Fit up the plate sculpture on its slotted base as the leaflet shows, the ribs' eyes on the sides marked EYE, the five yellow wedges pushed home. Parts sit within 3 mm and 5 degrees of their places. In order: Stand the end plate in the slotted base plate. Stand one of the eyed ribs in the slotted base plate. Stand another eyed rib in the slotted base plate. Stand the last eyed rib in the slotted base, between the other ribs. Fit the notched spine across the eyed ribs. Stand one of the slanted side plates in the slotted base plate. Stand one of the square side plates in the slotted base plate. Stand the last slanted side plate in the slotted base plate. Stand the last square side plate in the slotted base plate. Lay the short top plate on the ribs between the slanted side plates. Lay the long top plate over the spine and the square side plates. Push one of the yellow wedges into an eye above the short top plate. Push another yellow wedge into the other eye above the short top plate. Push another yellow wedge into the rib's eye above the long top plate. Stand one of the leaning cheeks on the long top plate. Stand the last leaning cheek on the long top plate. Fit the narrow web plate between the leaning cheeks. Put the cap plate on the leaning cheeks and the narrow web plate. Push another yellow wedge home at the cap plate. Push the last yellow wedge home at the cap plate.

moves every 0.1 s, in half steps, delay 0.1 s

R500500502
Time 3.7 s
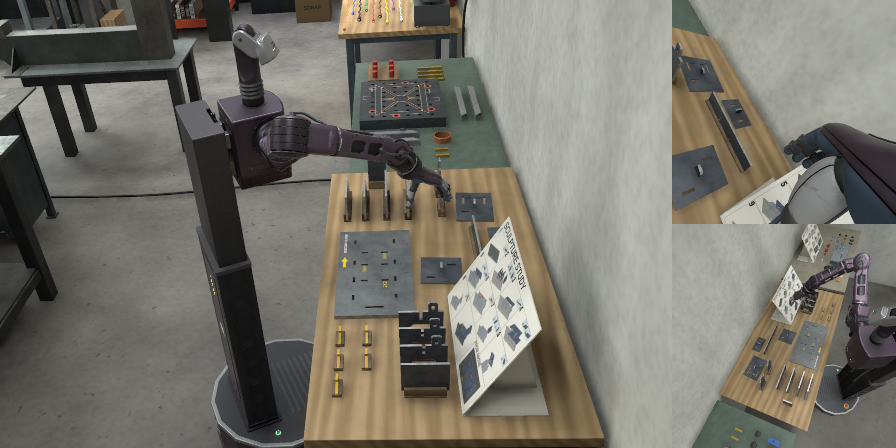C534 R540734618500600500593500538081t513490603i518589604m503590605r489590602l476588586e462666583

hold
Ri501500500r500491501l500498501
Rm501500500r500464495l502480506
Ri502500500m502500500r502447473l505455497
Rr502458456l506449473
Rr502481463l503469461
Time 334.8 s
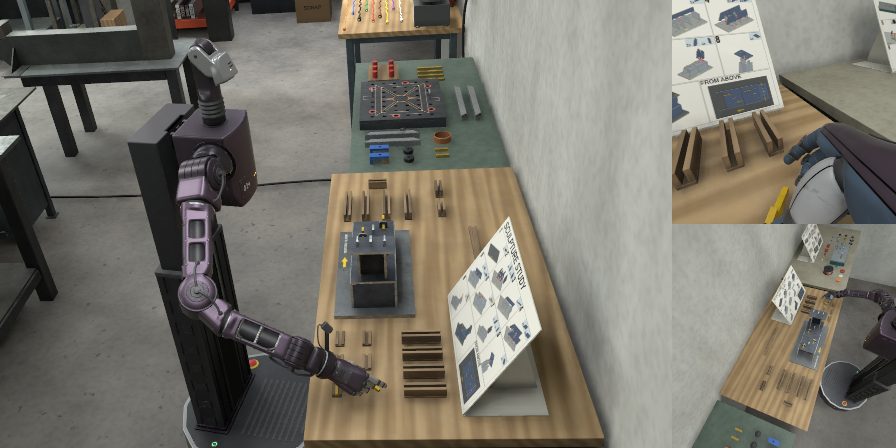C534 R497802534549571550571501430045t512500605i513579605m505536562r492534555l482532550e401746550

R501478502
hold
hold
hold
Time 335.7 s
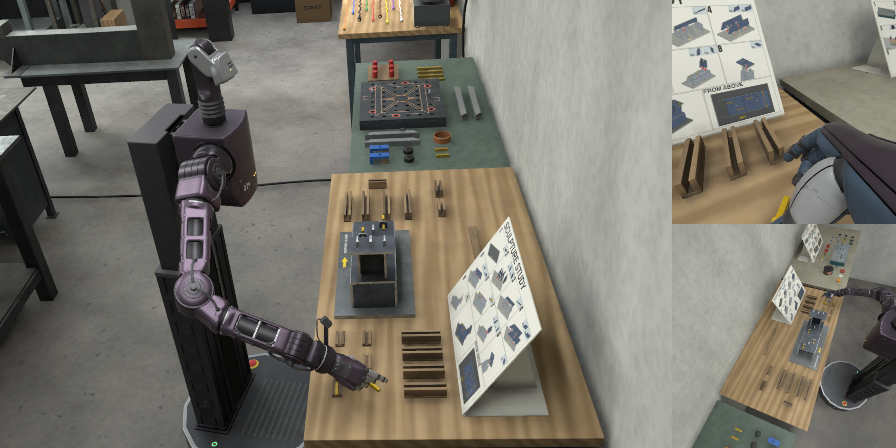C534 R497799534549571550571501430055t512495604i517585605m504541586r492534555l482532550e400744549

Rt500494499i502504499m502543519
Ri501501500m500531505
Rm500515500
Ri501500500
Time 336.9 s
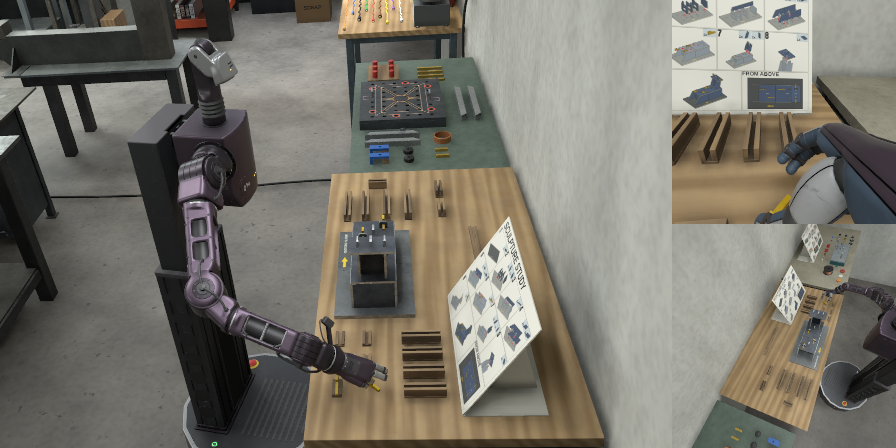C534 R497799535522583552592500461039t512516605i520568605m505566605r492534555l482532550e409746550

R501498508477452506500t500509500i500488500m500488500
R501498508476452504500t500503500i500489500m500495500
R501496508475452503500t500503500i500494500m500495500
R501496508475452501500t501502499i500499499m500499499
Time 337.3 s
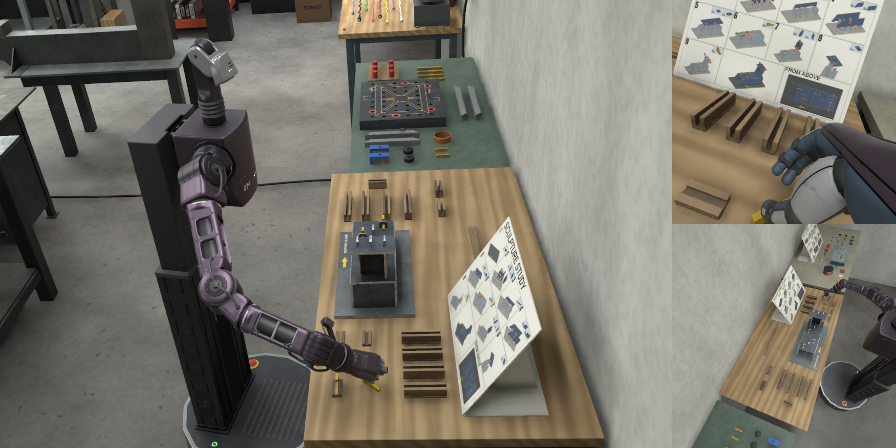C534 R497799536501592540600500498020t512523605i520556606m505556605r492534555l482532550e417744551

R499496509477452500500t501511497i500496498m500494498r500500499l501501499
R500498511476452498500t500502500i500498500m500499500r500501500l501500500
R500498511476452494500t501508498i499494499m500496499r500500499l500500499
R497498510478452493500t500496501i500502501m500502501
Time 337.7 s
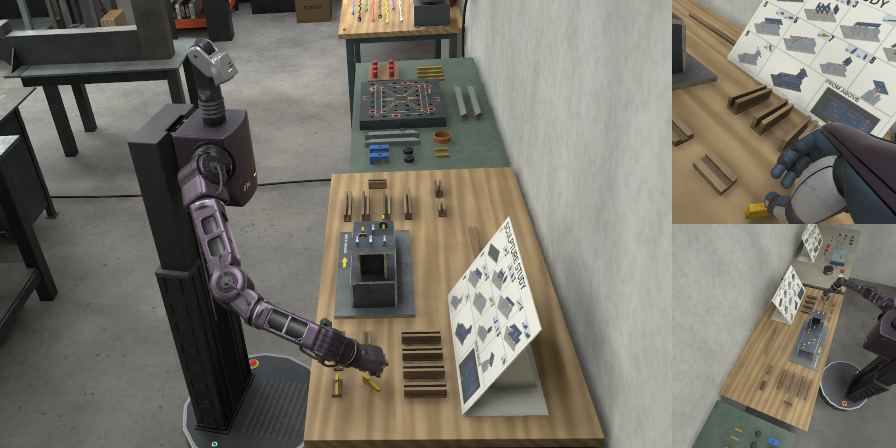C534 R496799537493597523595500531009t513530603i519551604m505552604r492534555l482533550e423743552

R497498510478452491500i500502501r500500501l500500501
R497496510479452489500m500502501r500500501l500500501
R495498510479452489500
R495502508483456487500
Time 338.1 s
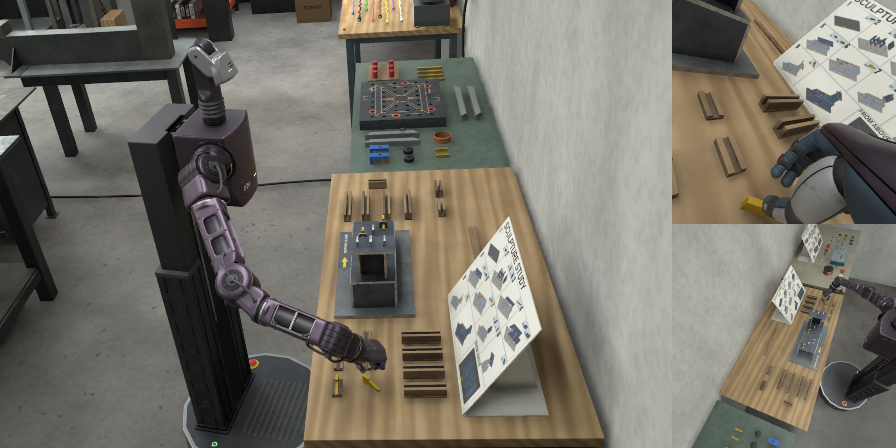C534 R496799538495600508582500557016t513525604i520555606m505554605r492534555l482533550e426742552

R496516508485464488500
R498524505490474491500
R498518505
hold
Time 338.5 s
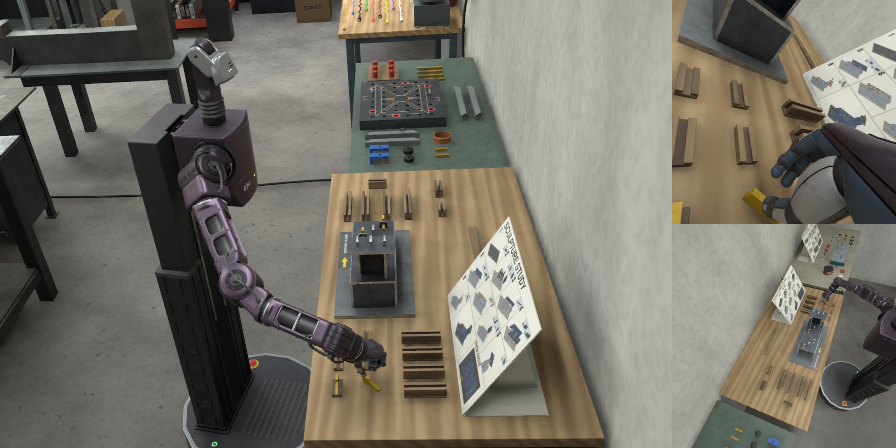C534 R496803538500600500570500572017t513525604i520555606m505554605r492534555l482533550e427744554

hold
hold
hold
R496512501
R496524499498502501500
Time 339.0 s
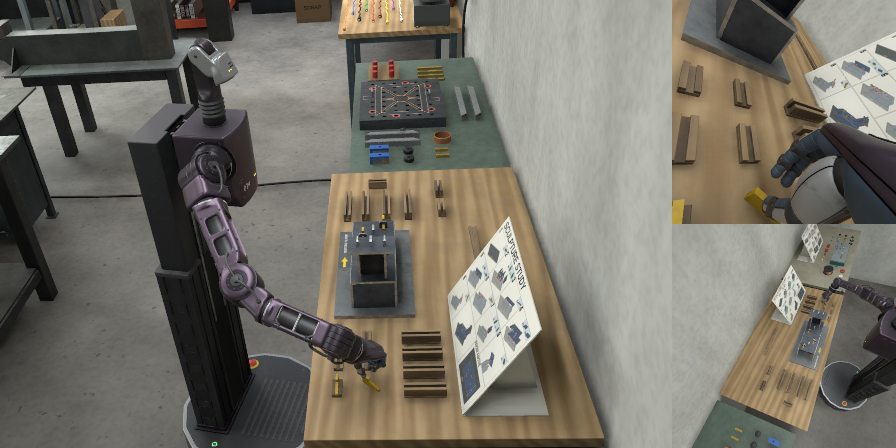C534 R495804538500600500570500571017t513525604i520555606m505554605r492534555l482533550e427744554

R496528501
R497524503
R499514503
hold
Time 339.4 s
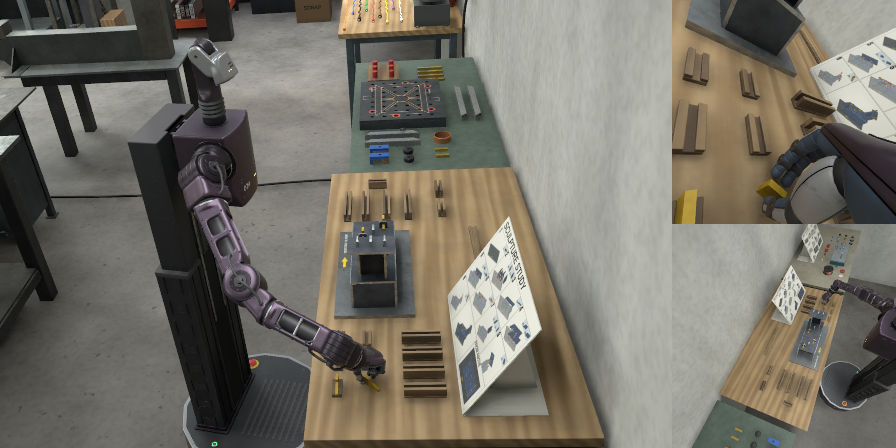C534 R495809538500600500570500571017t513525604i520555606m505554605r492534555l482533550e429745556

hold
hold
R499500503t500504500i500494499m500495500
hold
R499500503t500504500i500495500m500495500
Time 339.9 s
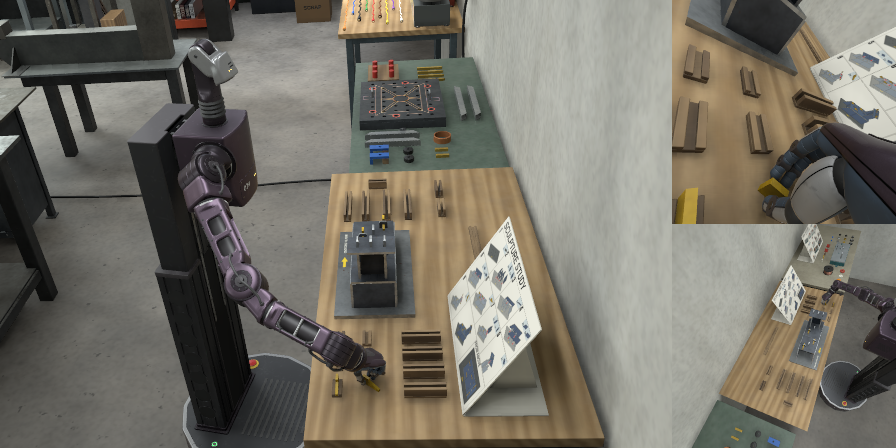C534 R495809538500600500570500571010t513528604i520550605m505551605r492534555l482533550e429745556

Rt500504500i500496500m500495500
Ri500496500m500495500
Rt500504500i500495500m500495500
Rt500499500i500495500m500500499
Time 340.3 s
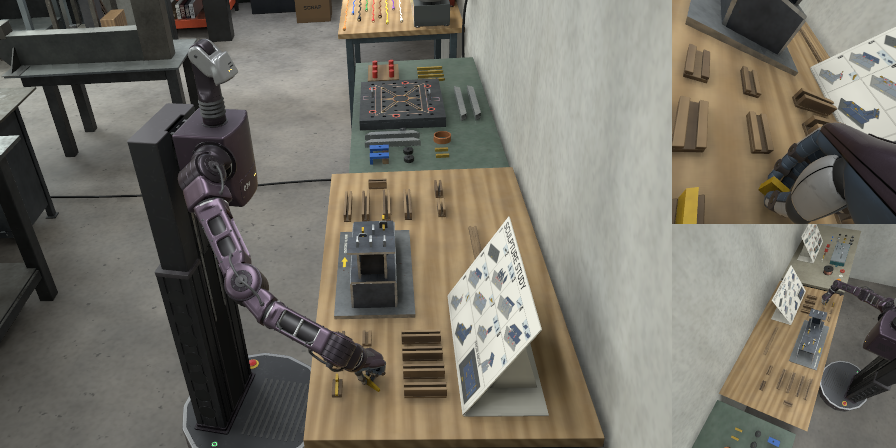C534 R495809538500600500570500571004t513529605i520546606m506546606r492534555l482533550e429746556

Rt501510496i499497498m499496497l500500499
Rt503528487i497489494m499488493r500500498l501500498
Rt506540474i496483489m498481488
Rt507541472i495479488m497479487r500500497l501500498
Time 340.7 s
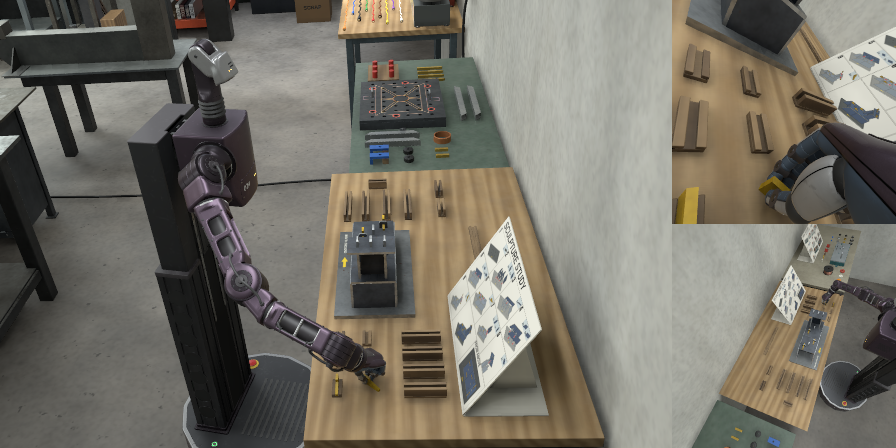C534 R495809538500600500570500571000t513532604i519545605m507545604r492534554l482533549e429746556

Rl501500498
Rt506539472r500500498
Rl501499498
Rm497479486
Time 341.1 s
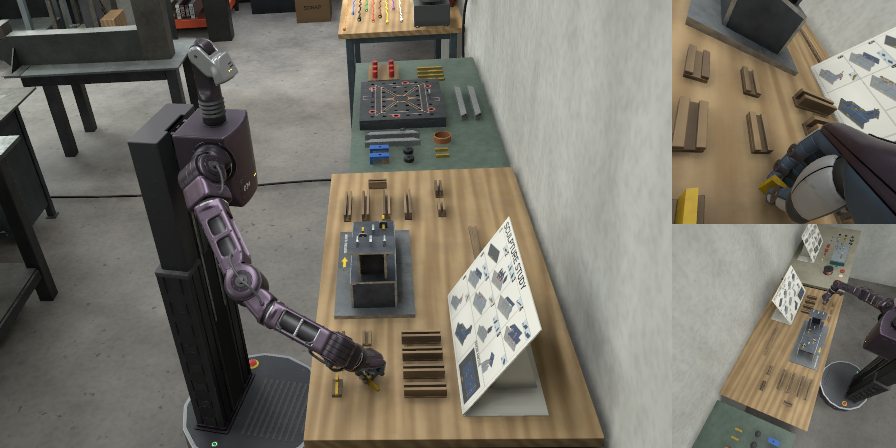C534 R495809538500600500570500571000t513533603i520545605m506545605r492534552l483533547e429746556

hold
hold
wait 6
R499482503
R498464505500498500500e482484481
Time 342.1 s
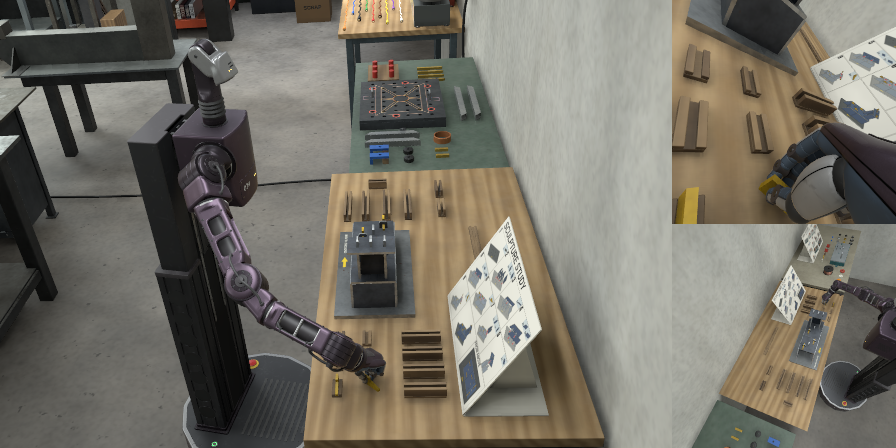C534 R495808538500600500570500571000t513533603i520546605m506545605r492534551l483532546e429745555

R495442517502494499500
R492426531501488497500
R489410551503480497500e458462466
R485398565503472497500e463446462
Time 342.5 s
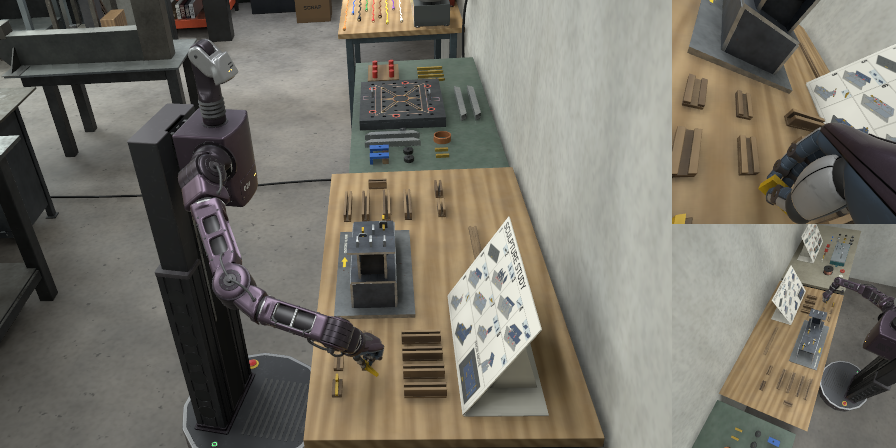C534 R494794543501600500565499576000t513533603i520546605m506545605r492534551l483532546e421740550

R483394576506466498500e473436465
R481396581506464498500e482440473
R480398586506462498500e490438478
R481402590506462498500e502436482
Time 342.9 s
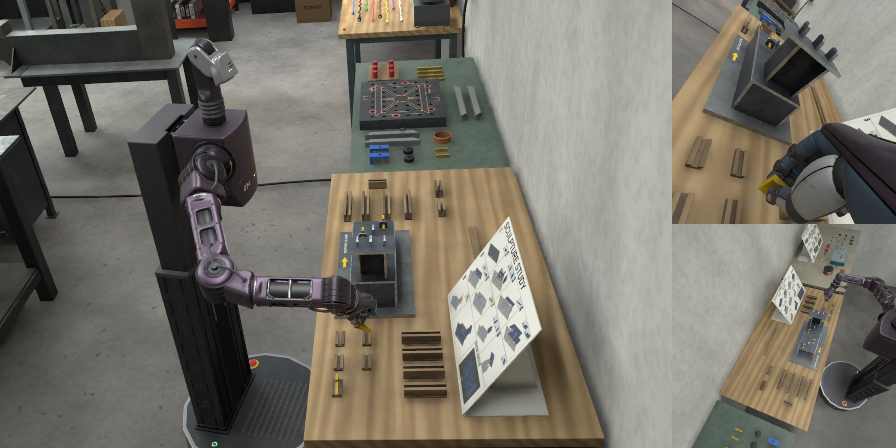C534 R490771561503600504541496591000t513533603i520546605m506545605r492534551l483532546e417727543

R481404594508460497500e508436487
R480406597508458497500e516440492
R478410599508458499500e525444497
R478414604508456499500e535442502
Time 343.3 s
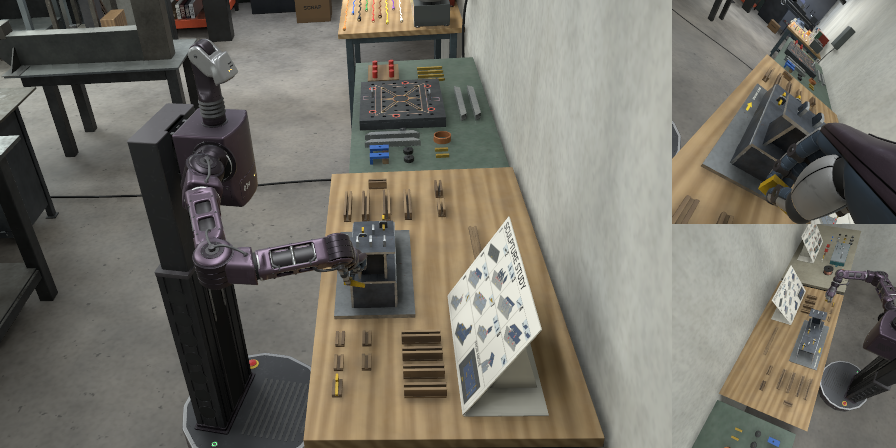C534 R486753581502600509514491599000t513533603i520546605m506545605r492534551l483532546e419715542

R478424610508452499500e543446508
R479438612508450499500e556452514
R479472612507452502500e561474521
R480510605507456502500e560504525
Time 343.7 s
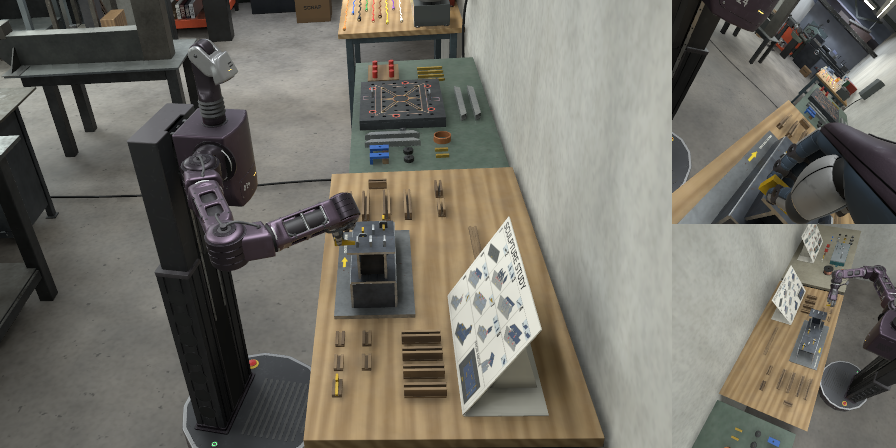C534 R482744600499599513485487598000t513533603i520546605m506545605r492534551l483532546e430706544

R487542575506468500500e549522523
R494556543504480501500e529528515
R504544511e513520508
R511526496
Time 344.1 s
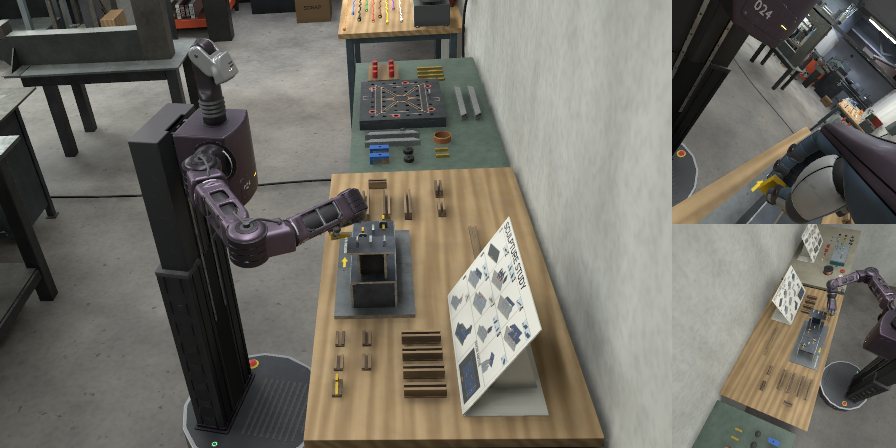C534 R481754610496599516470484594000t513533603i520546605m506545605r492534551l483532546e437711548

R511510494
hold
hold
hold
R501500502499500498500
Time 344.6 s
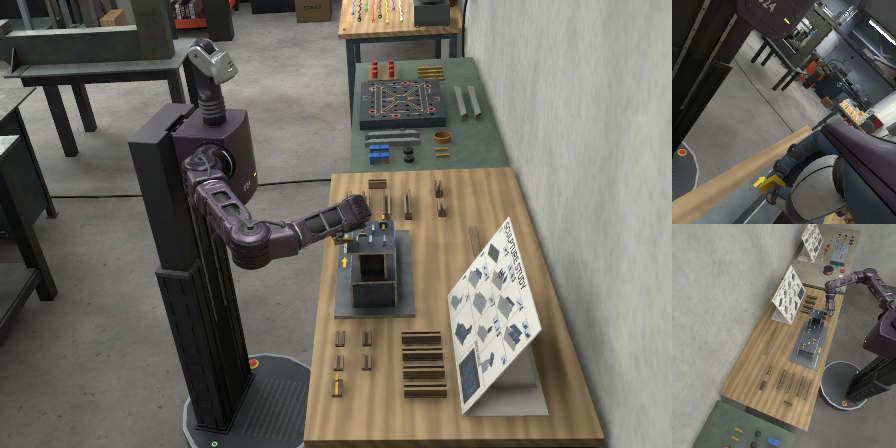C534 R482755609496599516470484594000t513533603i520546605m506545605r492534551l483532546e438711548

R502504499496498495500
R504506499494498494500
R504504499494498494500
R504504499496498495500
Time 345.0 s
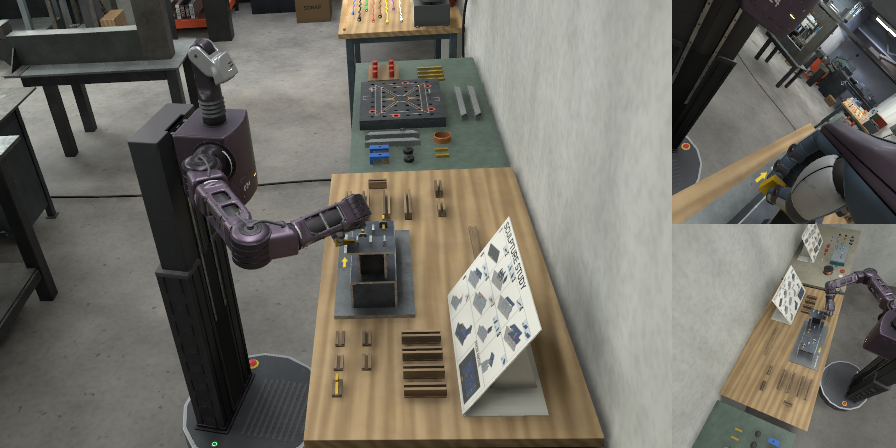C534 R483756608499599512468488594000t513533603i520546605m506545605r492534551l483532546e438711548

R505502496e503494501
R505500496e505488502
R503498497e499486498
R503500497e499488498
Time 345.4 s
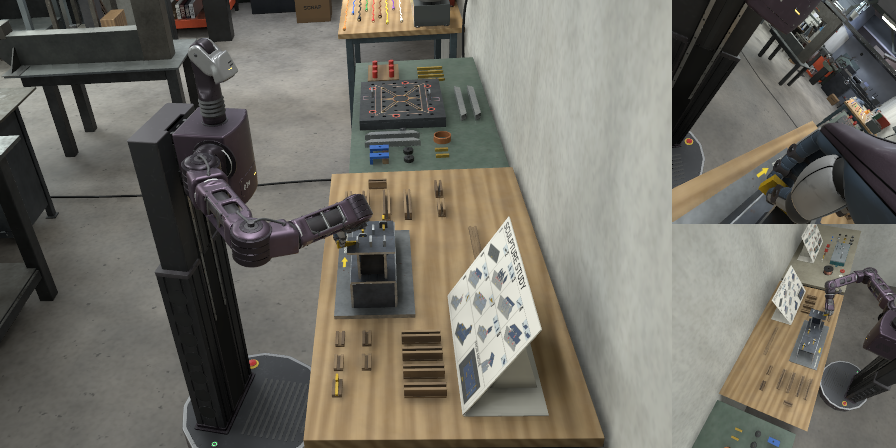C534 R484756607500599512467489594000t513533603i520546605m506545605r492534551l483532546e438709548

R503498497e500496500
R503498497
hold
hold
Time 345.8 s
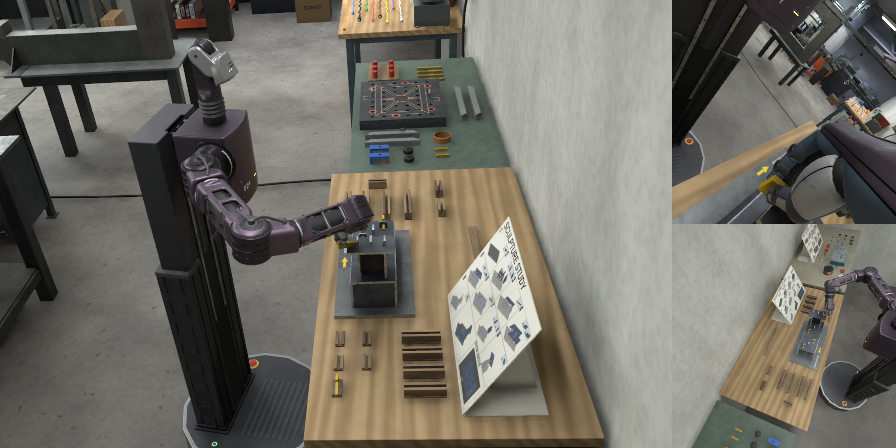C534 R485756606500599512467488594000t513533603i520545605m506546605r492534551l483532546e438709548

hold
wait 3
R498500501
hold
hold
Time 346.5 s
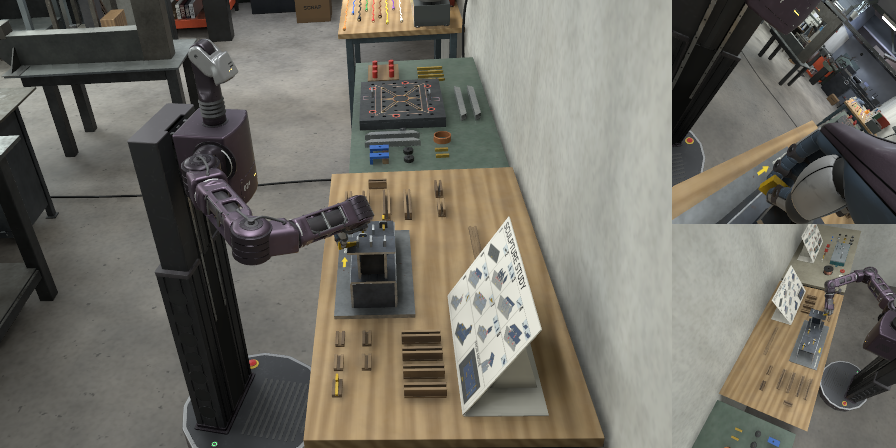C534 R484756606500599512467489594000t513533603i520545605m506546605r492534551l483532546e438709548

hold
R499500504498508501500
R501498508497524503500
R502498512497534503500
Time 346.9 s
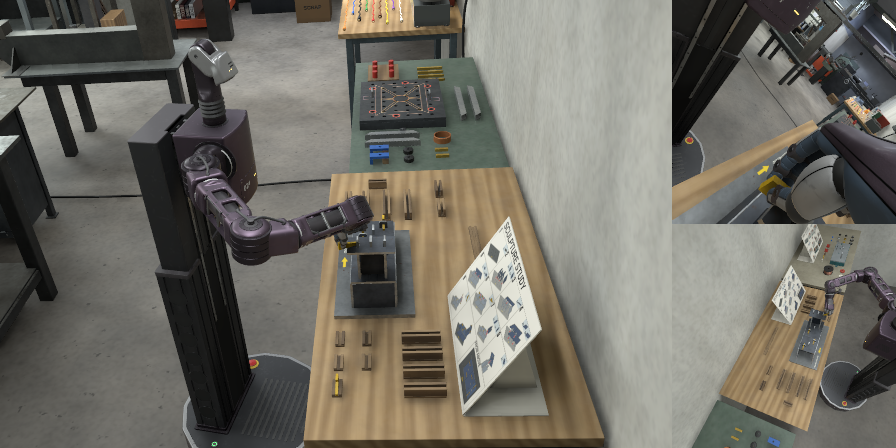C534 R485756606500599511471489595000t513533603i520545605m506546605r492534551l483532546e437709548

R502498512499534503500
R504500511500530500500
R507500512500526500500
R508502510500522500500
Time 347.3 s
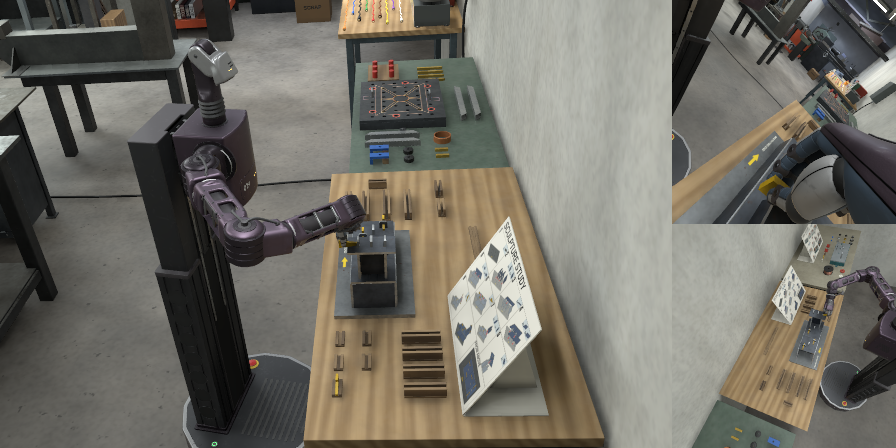C534 R485756608501599511493490599000t513533603i520545605m506546605r492534551l483532546e434709546

R510502509500520500500
R509502507500518500500
R511500507500512500500
R510500505500508500500
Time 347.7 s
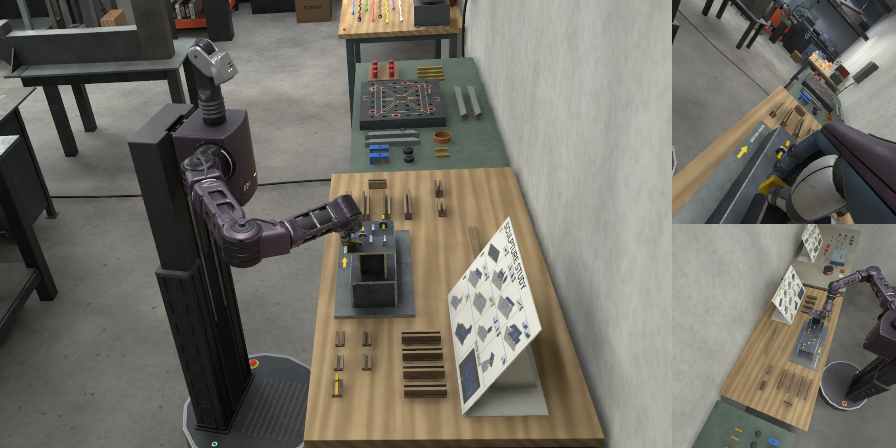C534 R487757610502599510506489599000t513533603i520545605m506546605r492534551l483532546e434708546

R508500504500506500500
R505502502
R503500503500502500500
hold
